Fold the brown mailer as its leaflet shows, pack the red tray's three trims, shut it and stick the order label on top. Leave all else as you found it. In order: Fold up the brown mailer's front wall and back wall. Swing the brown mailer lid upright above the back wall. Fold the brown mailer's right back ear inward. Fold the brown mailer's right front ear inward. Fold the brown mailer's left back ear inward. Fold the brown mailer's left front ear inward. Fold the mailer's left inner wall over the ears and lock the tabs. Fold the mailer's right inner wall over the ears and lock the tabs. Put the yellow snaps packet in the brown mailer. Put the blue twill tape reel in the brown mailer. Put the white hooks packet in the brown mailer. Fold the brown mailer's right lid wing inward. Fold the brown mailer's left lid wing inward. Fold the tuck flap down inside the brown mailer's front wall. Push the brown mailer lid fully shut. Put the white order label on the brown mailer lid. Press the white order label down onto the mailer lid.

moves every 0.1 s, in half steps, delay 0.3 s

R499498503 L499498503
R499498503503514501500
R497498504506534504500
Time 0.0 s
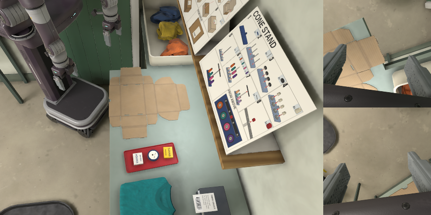C556 R401737437500600500543500590094e386612450 L452717498500600500543500590094e420607531

R497498504508546507500
R500498504508548507500
R500498504510548506500
R498498505510550506500
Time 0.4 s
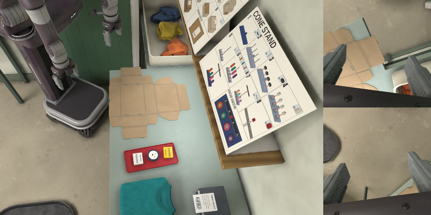C556 R400737438498600503558498582094e386612449 L453717498500600500543500590094e420607531

R498498505510550506500
R498498505510548506500
R499498503508548507500
R499498503508548507500
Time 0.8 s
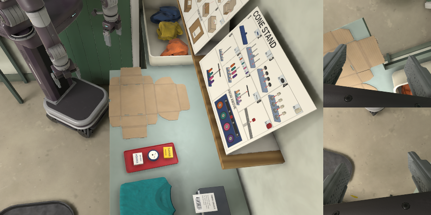C556 R400737438495599512585498553094e386613447 L453717498500600500543500590094e420607531

R498498505506534504500
R497498504503514501500
hold
R499498503500500500500
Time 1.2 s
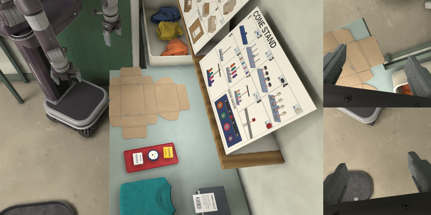C556 R401737439496598520598500520094e386615444 L453717498500600500543500590094e420607531

hold
B501498502
B502491506
B503483511
B505475517
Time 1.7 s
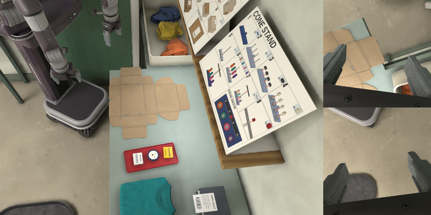C556 R400737439496598521599500516094e386615443 L453717498500600500543500590094e420607531

B508467522
B510459527
B511453531
B513447535
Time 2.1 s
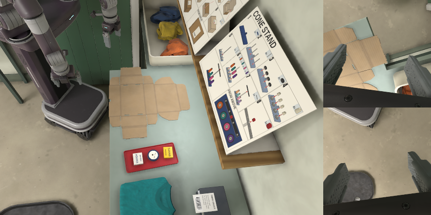C556 R402736433496598520598500521094e387615438 L452717494500600499539500592094e419607527

B515442538
B515439541
B516437543
B517434545
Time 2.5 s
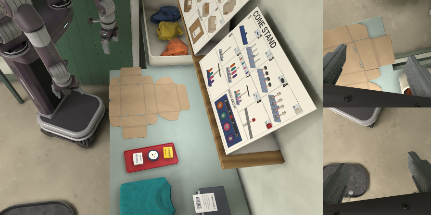C556 R408736416494598520595500530094e391615421 L451717482500600500530500595094e415608512

B517435544
B516435543
B516435543
B515439541
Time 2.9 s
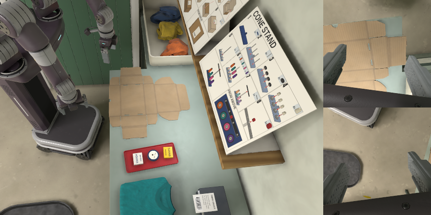C556 R417737395491598519590500543094e401615398 L451717466500600500517500599094e412608492

B515442539
B514446536
B512452532
B510459528
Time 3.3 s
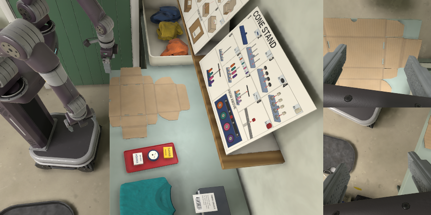C556 R428737378489598518585500553094e413615376 L453717452500600500505500600094e411608471

B508466523
B506473518
B504481513
B502489507
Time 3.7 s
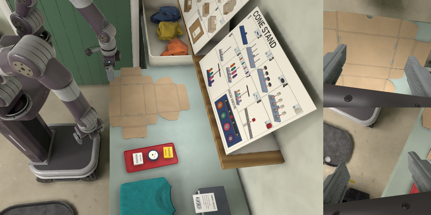C556 R439737364487598517579500562094e424615361 L457717441500600500495500600094e413607455

hold
hold
hold
hold
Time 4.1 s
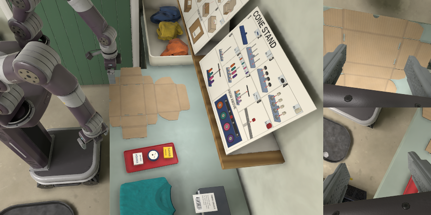C556 R444737358486598516576500565094e429614355 L458717436500600500491500600094e414607448

hold
R499500498
hold
hold
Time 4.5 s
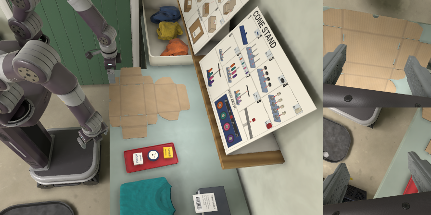C556 R444736359486598516576500565094e429615355 L458717437500600500491500600094e414607448

R519504537491484496487 L523514502495522496488
R542512573481468489474 L548528498493542490476
R551514591481462485500 L559534501490548489500
R547514593486462482486 L559534501490550489489
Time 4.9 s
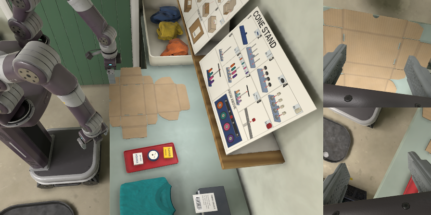C556 R444737359487598515575500566092e429615355 L459718436501600500493500600094e414607448

R537514594494464479500 L555534499491550487500
R524514595502464474486 L554532495491548487488
R510514598507464474500 L555532497489548488500
R497514598509464473487 L555532499490550489488
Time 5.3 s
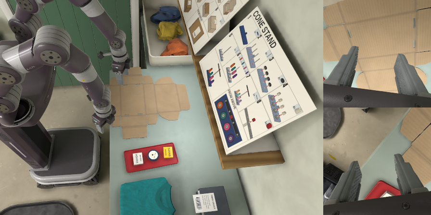C556 R455741379496600500554502584054e433617373 L472726436506599492530506595059e422615449

R486516595510466475500e471518553 L555532497492548488500e525530505
R478514592510468477486 L552530496492544488489
R465518590513466482500 L549532495490544489500
R454524586520460490487 L550534492489548488488
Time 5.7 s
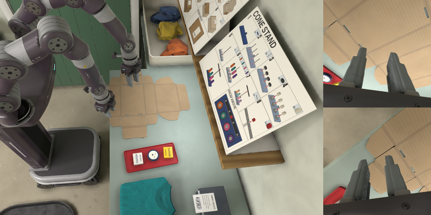C556 R456744397512599505531492595027e430620388 L483732436509598483560508580035e431624452

R444530580525456496500 L548540489491550487500
R435532574527454500500 L545544483491550487488
R450522551521468501500 L543546478489548488500
R478508518509488500500 L537546476490548489500
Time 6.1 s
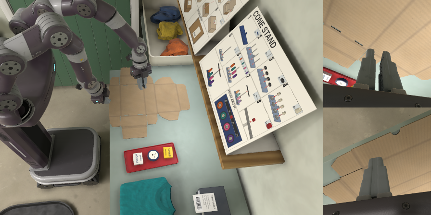C556 R448749419521595522499478597000e425625398 L495741435509596472587507549012e439636455

L525532483493534490500
L509512491
hold
R496498500 L497498499
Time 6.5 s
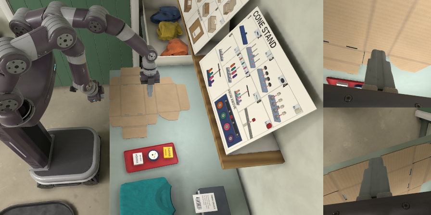C556 R440753427516592536482467593000e426631404 L504750431504593464598502518000e445655456

hold
hold
hold
L497496499
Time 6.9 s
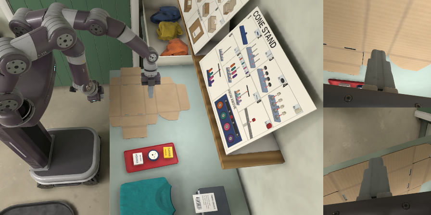C556 R440753427516592536482467593000e426631403 L505752430505593462599500512000e446658456

hold
hold
R530520501501500511500 L502536495500502500500
R562540502502500521500 L505570493
R575546502503500523500 L506570495502502499500
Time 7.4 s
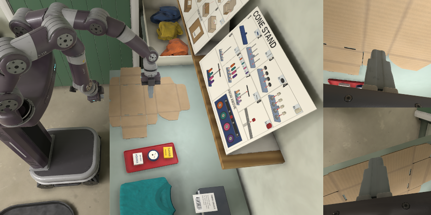C556 R440753427516592536482467593000e426631404 L505752430505593462599500513000e446658456

R568544501502500521500 L503550496
R545536500501500515500 L498530496500500500500
R521526498499500507500 L496516497
R509518500 L496512500
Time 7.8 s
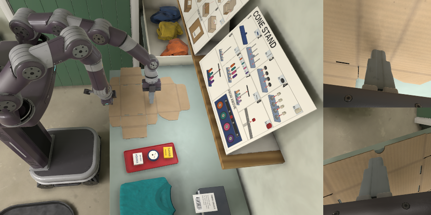C556 R453762428501593537487463592000e438638401 L507764429504593463599500511000e447670455

R504514500
hold
R501506497 L494512496
R493506481 L485512480
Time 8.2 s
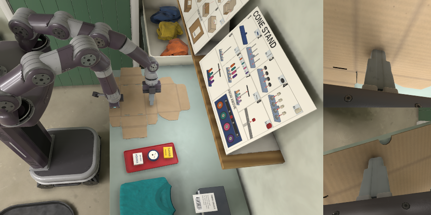C556 R457767428495593537489463592000e445646400 L507766429505593463599499511000e447675455

R483506462 L474512462
R474508450 L467512449
R472510449 L466512448
R478510466 L475512465
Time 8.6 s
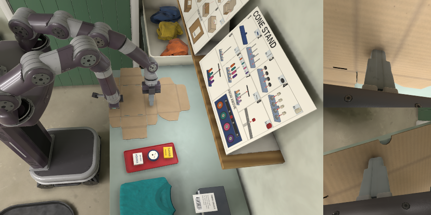C556 R457767427496593538489462592000e445646399 L506766427505593463599499511000e447674454

hold
L490512494
hold
hold
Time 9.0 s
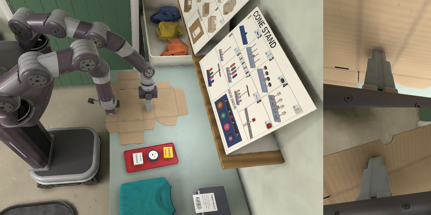C556 R454767419497592538489462592000e446645393 L503766420505593463599499511000e446670449

R484496499 L490516494
R471486506 L490518494
R451488505502500490500
R439494500504500478500
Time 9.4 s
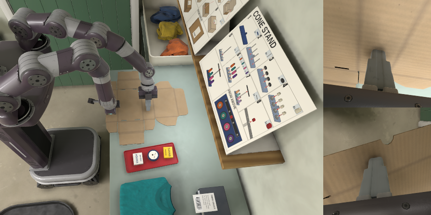C556 R454767419497593538489462592000e446645393 L502766420505593463599499511000e446670449

R439506495504500473500
R449518492504500469500
R472532494502500465500
R495546496501500466500
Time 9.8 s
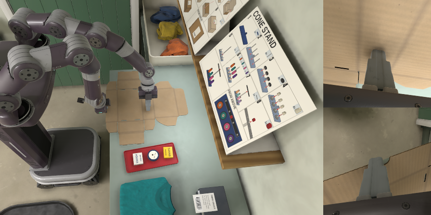C556 R443766420507592539485462591000e440643396 L502766420505593463599499511000e446670449

R515540499501500472500
R530522501502500479500
R530498501503500483500
R520480499501500488500
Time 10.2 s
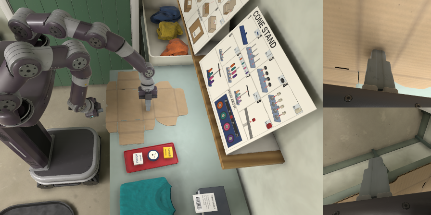C556 R438774418529587541476465591000e434655402 L502766420505593463599499511000e446670449

R512466501501500493500
R510454502502500495500
R514446502502500495500
R521444502502500495500
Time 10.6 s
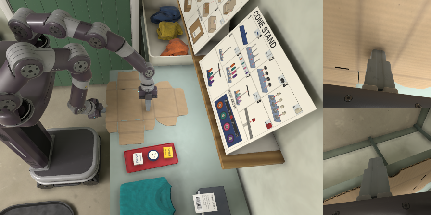C556 R443773419538582542472467590000e434658403 L502766420505593463599499511000e446670449

R529440503501502493500
R537434506501502488500
R546432506503500489500
R554430504503500492500
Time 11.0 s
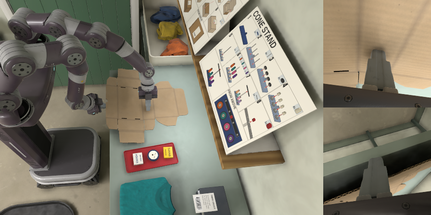C556 R446761419541580542470468590000e432648401 L503766420505593463599499511000e446670449

R562434507
R567438508
R572444508
R568450506
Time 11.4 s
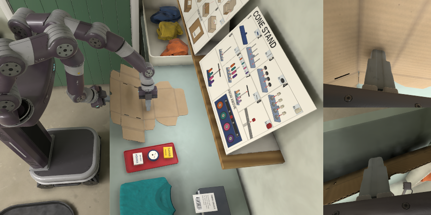C556 R455746420547577543468469590000e429634396 L503766420506593463599498511000e446670449

R565458505
R561468505
R541480501
hold
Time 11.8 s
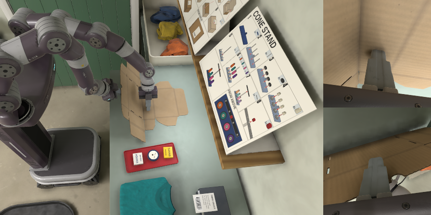C556 R468735422547577543469469590000e428623391 L503766419505593463599499511000e446670449

R479506498
R439522495
R422534493497502499500
R422544493495504498500
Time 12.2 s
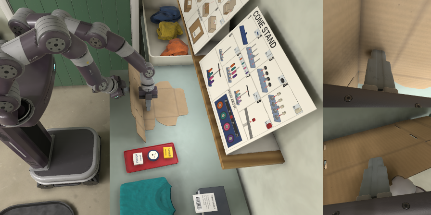C556 R476731423547577543469469590000e429621389 L503766419505593463599499511000e446670449

R429552494495504498500
R434558494495504498500
R442564492493504499500
R453572492492504497500
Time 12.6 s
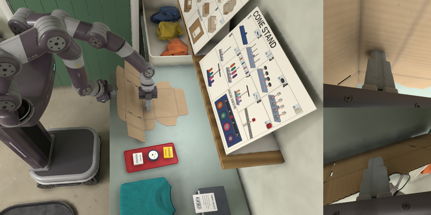C556 R460740421549578540470472591000e426625393 L503766419505593463599499511000e446670449

R472580490495504498500
R490582485496504500500
R497556486497502499500
R498522492
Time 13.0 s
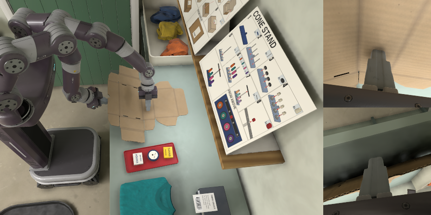C556 R449755419551579534473477593000e425638404 L502766419505593463599499511000e446670449

hold
hold
hold
L493484499
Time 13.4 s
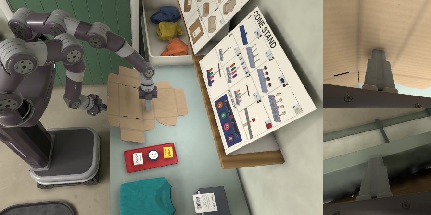C556 R448765417552579532474479594000e428652407 L502766419505593463599499511000e446670449

L491454500
L472446499
L437464496
L425484494
L429504494
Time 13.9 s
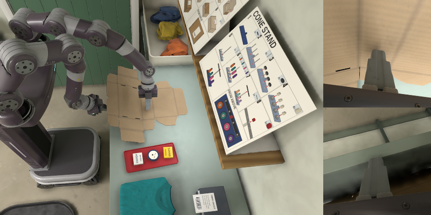C556 R449765417552579532474479594000e428651407 L502762419504593463599500511000e446665449

L448528495
L470544499
L487538500
L493522499
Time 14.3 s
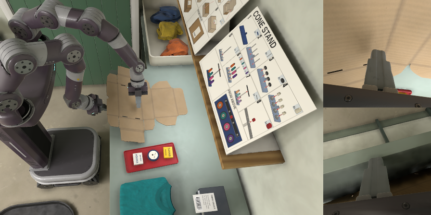C556 R448765417552579532474479594000e428651407 L488759418505593463599500511000e442652448

L496522500
R505496502 L496526500
R518482504501500497500 L496524500
R530470507501500493500
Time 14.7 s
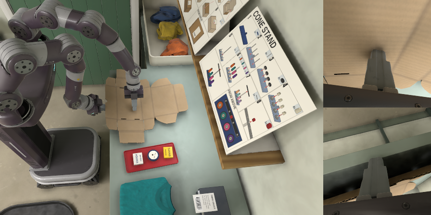C556 R448765417552579532474479594000e428652407 L484765418505593463599499511000e442655447

R539470514502500490500
R545476517502500490500
R551486516501500488500
R554498513503502487500
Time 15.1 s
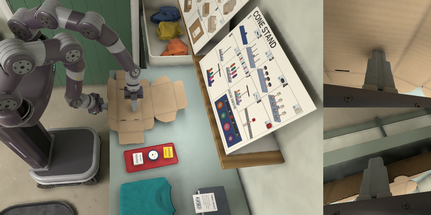C556 R451762418554578532473479594000e428649406 L484766418504593463599500511000e442656447

R495500498501500502500 L502500499500500500510
L499500498500500500505
hold
R500498500 L497500499
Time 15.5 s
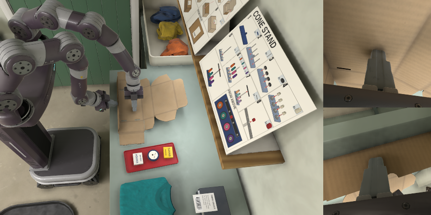C556 R461760421559573533472480594000e430648405 L484766418505593463599500511000e442657447

hold
hold
L497506499
R500498500499500498500 L497512499
R512498501 L497514499
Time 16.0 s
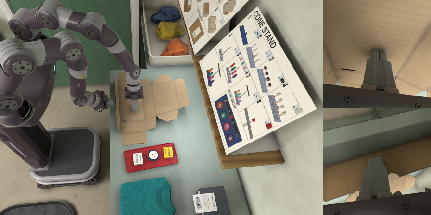C556 R457760420557575533472480594000e429647405 L485766418505593463599499511000e442657447

R528496501500498496500
R538498503501498493500
R540506504500498491500
R538514503501500493500
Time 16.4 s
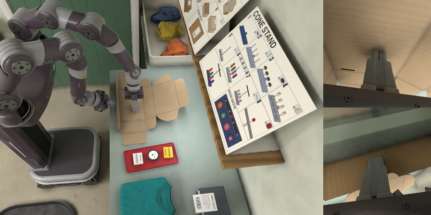C556 R459759420558575533472480594000e429647405 L485767418505593463599499511000e442657447

R534518505
R521514502
hold
R488490499499500503500
